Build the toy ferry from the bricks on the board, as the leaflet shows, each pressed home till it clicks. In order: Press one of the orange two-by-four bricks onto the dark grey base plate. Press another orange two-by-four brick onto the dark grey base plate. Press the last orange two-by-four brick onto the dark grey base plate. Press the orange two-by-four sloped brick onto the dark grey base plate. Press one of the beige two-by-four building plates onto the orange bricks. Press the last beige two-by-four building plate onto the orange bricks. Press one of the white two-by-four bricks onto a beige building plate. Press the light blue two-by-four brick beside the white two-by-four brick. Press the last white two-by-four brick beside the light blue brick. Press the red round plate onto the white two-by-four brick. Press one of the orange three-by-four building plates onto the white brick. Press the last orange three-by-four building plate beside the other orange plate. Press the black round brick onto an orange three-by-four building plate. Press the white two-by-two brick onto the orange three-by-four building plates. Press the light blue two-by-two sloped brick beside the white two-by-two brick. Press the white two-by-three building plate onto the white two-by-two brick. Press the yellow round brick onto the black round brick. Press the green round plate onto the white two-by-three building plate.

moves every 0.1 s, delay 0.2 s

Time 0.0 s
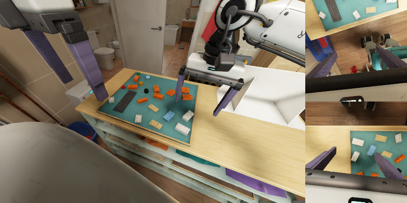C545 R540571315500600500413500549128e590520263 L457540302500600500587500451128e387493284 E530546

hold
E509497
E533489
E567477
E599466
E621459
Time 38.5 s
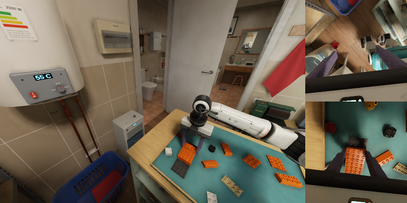C528 R549617339500600500579500438062e611564299 L418546242500600500594500534128e387499177 E480529

R500515500
hold
R500507500
R500501500
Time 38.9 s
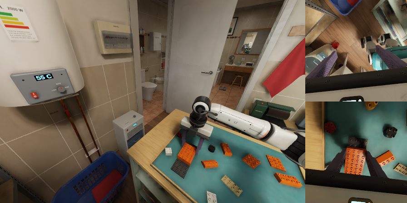C528 R549618340500600500579500438062e611564299 L418546242500600500594500534128e387500178 E480529

R500500500
hold
hold
hold
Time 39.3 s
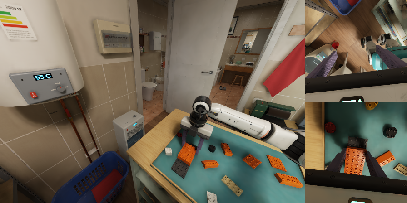C528 R549618339500600500579500438062e611564298 L418546242500600500594500534128e387499177 E480529

R500500500500500500511
hold
hold
hold
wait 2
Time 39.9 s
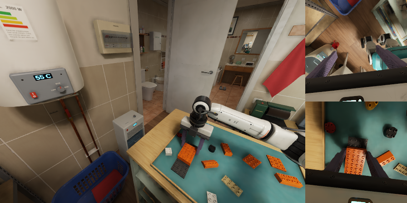C528 R549618339500600500579500438073e611564298 L418546242500600500594500534128e387499177 E480529

R500497500
R500486500
R503476499
R518479492500498500500
R536487486500495500500
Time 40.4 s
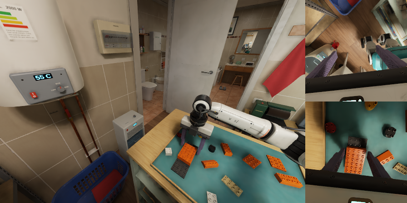C528 R549614339500600500579500439073e611562299 L418546242500600500594500534128e387499177 E480529

R548493481499494500500
R552495479499493500500
R554497478500493500500
R555498478500493500500
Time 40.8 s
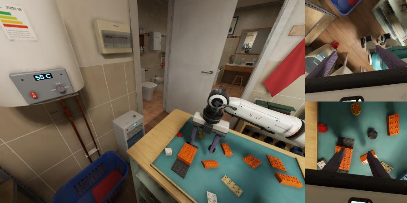C528 R566608333500600500583500444073e626550284 L418546242500600500594500534128e387499177 E480529

R555499478499493500500e515448449
R555500479499493500500e508456451
R555502479500494500500
R555503478500494500500
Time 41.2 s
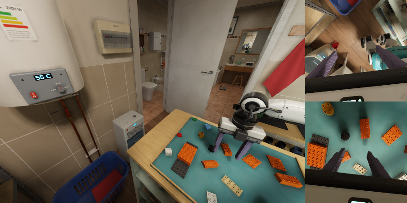C528 R590608323500600500589500454073e634528261 L418546242500600500594500534128e387499177 E480529

R555503479500493499500
R555504479500492499500
R555506478500493499500e496492473
R553508479500493500500
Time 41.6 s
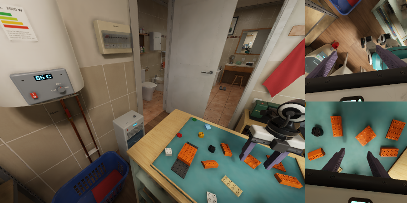C528 R614610314500600500593500463073e633516244 L418546242500600500594500534128e387500177 E480529

R545509482500494500500
R534508486499495499500
R518505493
R506502498
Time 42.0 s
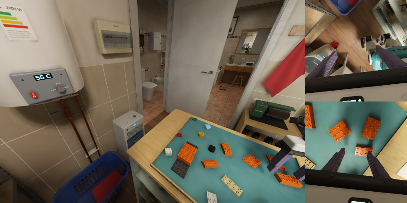C528 R635613306499600500596501472073e632515237 L418546242500600500594500534128e387499177 E480529

hold
hold
R499505501
R499511501
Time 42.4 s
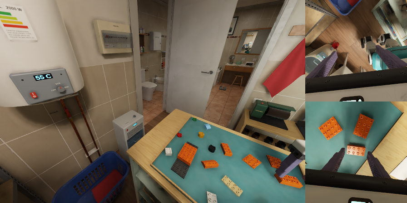C528 R638614305500600500596500473073e632515236 L418546242500600500594500534128e387499177 E480529

R500514501
R500513501
R500508500
hold
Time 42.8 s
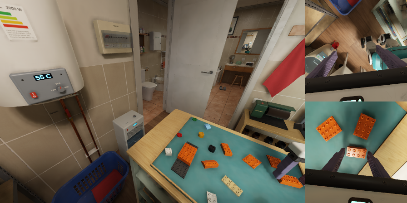C528 R638619305500600499596500473073e632517239 L418546242500600500594500534128e387499177 E480529

hold
hold
R500500500500500500476
hold
hold
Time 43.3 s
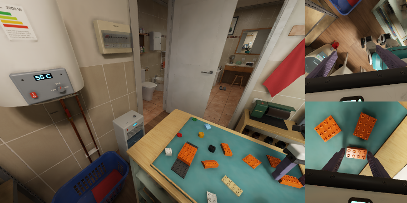C528 R638620305500600500596500473073e632517239 L418546242500600500594500534128e387499177 E480529

hold
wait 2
R500496500
R500488500
R490484501500501500500
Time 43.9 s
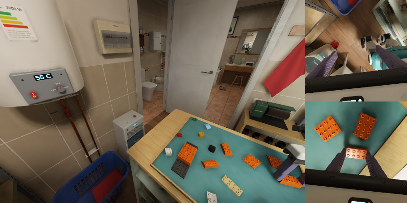C528 R638620305500600500596500473062e632517239 L418546242500600500594500534128e387499177 E480529

R473485504500503500500e499497496
R457487507500505500500
R448489508500505500500
R445492508500506501500
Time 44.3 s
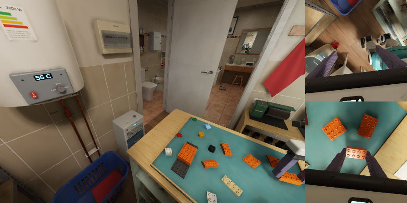C528 R630613306501600500595500470062e632515238 L418546242500600500594500534128e387499177 E480529

R444494509500506501500
R443495509500506501500
R443496509500506501500e505518529
R443497509500506501500e505525535
